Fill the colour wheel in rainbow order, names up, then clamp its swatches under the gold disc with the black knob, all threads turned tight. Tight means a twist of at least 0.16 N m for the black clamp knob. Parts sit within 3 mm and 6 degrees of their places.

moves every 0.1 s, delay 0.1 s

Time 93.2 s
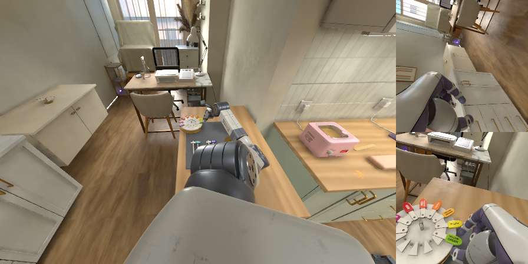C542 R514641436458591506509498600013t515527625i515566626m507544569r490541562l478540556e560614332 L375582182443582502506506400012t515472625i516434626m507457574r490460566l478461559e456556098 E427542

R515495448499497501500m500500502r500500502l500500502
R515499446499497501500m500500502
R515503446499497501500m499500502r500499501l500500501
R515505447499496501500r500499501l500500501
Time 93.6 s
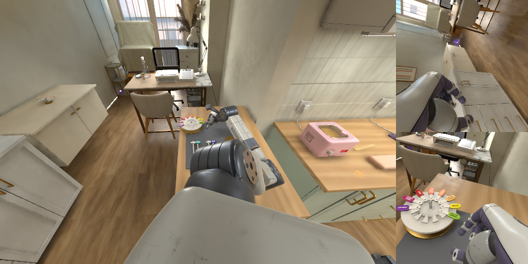C542 R520637417457590504505498600013t515527625i515566626m507544572r490541564l479539559e568617315 L375582182443582502506506400012t515472625i516434626m507457574r490460566l478461559e456556098 E427542

R515507447499496501500m500500502
R515509447499497501500r500500501
R515511448499497501500
R514512449499496501500
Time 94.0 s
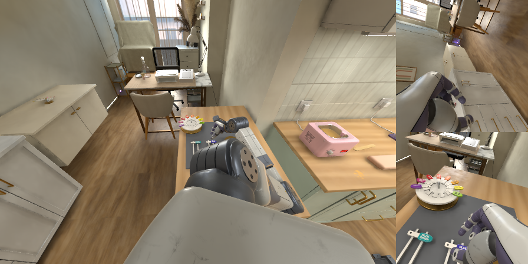C542 R526640395456590502501498600013t515527625i515566626m506544574r490540565l479539559e573619294 L375582182443582502506506400012t515472625i516434626m507457574r490460566l478461559e456556098 E427542

R513514454
R511515461499497501500e502491456
R508516472499497501500e507486469
R505516482e511484482
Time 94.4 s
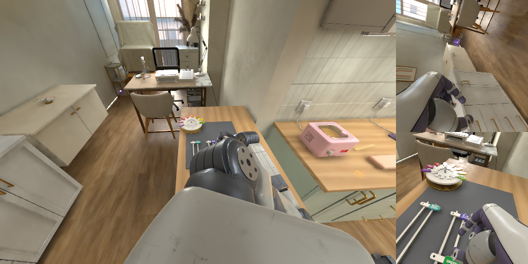C542 R531645376455589500497499600013t515527625i515566626m507544574r490541566l479539560e574617273 L375582183443582502506506400012t515472625i516434626m507457574r490460566l478461559e456556098 E427542

R503511491e508489491
hold
hold
hold
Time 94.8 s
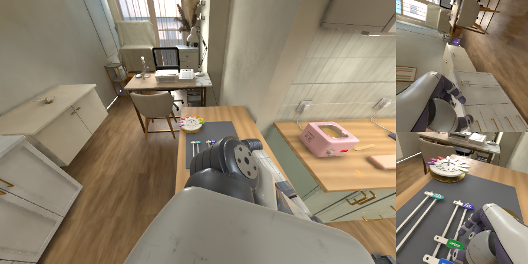C542 R532649371455589498495500600013t515527625i515566626m507544574r490541566l479539560e577612268 L375581182443582502506506400012t515472625i516434626m507457574r490460566l478461559e456556098 E427542

R500503501500499500500e503497502
R501506501e506494503
R501508501500499500500e507492503
R501509500e506493503
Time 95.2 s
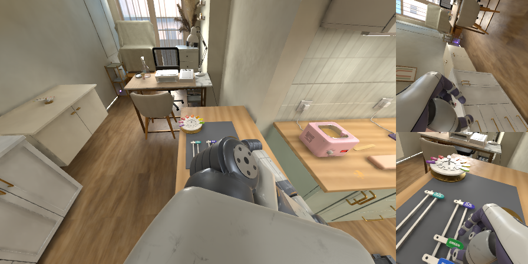C542 R533651371455589498494500600013t515527625i515566626m507544574r490541566l479539560e578611269 L375582182443582502506506400012t515472625i516434626m507457574r490460566l478461559e456556098 E427542

R501510500
R501510500
R500509500
R500507500t500506500i500494500
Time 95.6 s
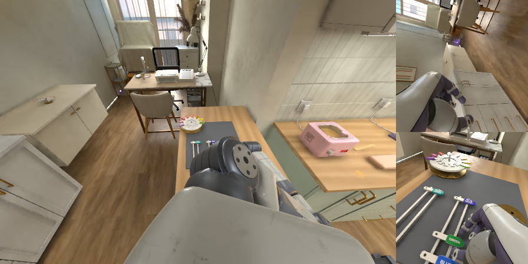C542 R533655371455589498494500600013t515527625i515566626m507544574r490541566l479539560e580610269 L375582183443582502506506400012t515472625i516434626m507457574r490460566l478461559e456556098 E427542

R500504500
R500501500500500501500i500494500
Rt499501499i500498499
Rt500505498i501494498m500500499r500500499l500500499
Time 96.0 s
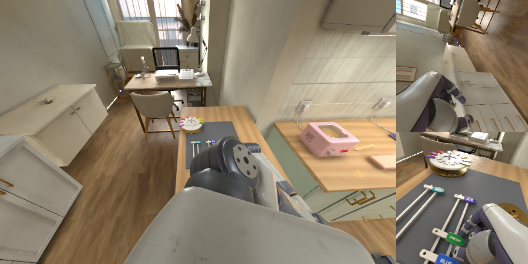C542 R533656371454589498494500600007t515531625i515562626m507544574r490541566l479539560e579610269 L375582182443582502506506400012t515472625i516434626m507457574r490460566l478461559e456556098 E427542

Rt500508497i501492497m500500497r500500497l501500497
Rt501508498
Rm500500497r500500497
Rm500500497r500500497l500500498
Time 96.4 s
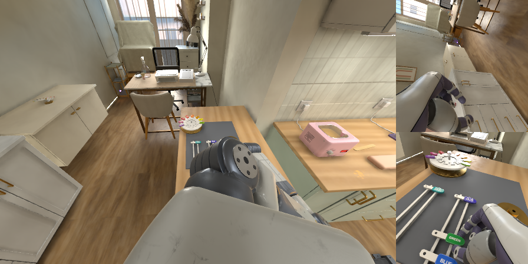C542 R533656371454589498494500600006t515532624i515561625m507544572r490541563l479539557e579610269 L375582182443582502506506400012t515472625i516434626m507457574r490460566l478461559e456556098 E427542

Rm500500497l500500498
R499496501t501506499i501494499m500500497r500500497l500500498
R499489503i501495499m500500497l500501498
R496484511500503500500t501505499r499501498
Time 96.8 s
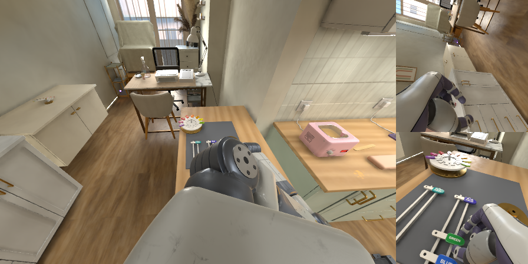C542 R532655371454589498494500600006t515531624i515561625m507544568r491540560l479539555e579610269 L375582182443582502506506400012t515472625i516434626m507457574r490460566l478461559e456556098 E427542

R491483522499507499500
R485483533500510498500
R482484542500513498500i500495499r500501501
R480486547500514498500t500504499m500500501l500500501
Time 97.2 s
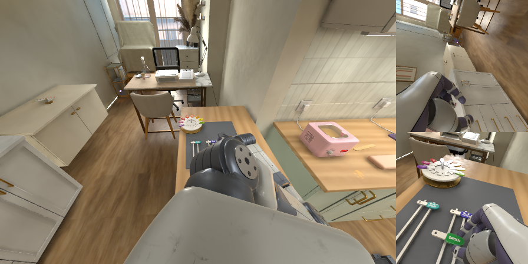C542 R528648382456590502504500600006t516531624i516561626m507544566r490541559l479540554e579613277 L375582183443582502506506400012t515472625i516434626m507457574r490460566l478461559e456556098 E427542

R480488550500514498500r500500501
R479490550500514498500
R479492550499515498500
R479493550499515498500i501496498
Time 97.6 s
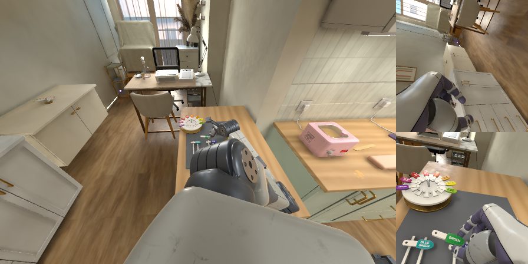C542 R520644402459590510524500597006t515531624i515561626m507544567r490541560l478540554e570621297 L375582182443582502506506400012t515472625i516434626m507457574r490460566l478461559e456556098 E427542

R479495549500515497500
R480498546500514497500
R482500541500514498500
R486504532500513498500
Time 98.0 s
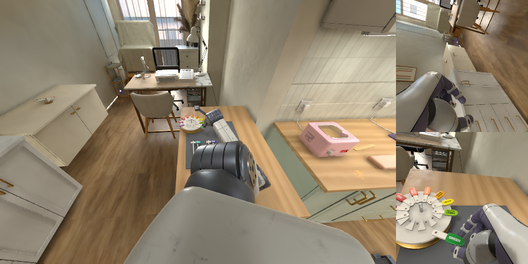C542 R513642422464592517543500590007t515531624i516561625m507544567r490541560l478540554e558624318 L375582182443582502506506400012t515472625i516434626m507457574r490460566l478461559e456556098 E427542

R490507522500511498500
R494507513500507499500
R498504505500503500500
hold
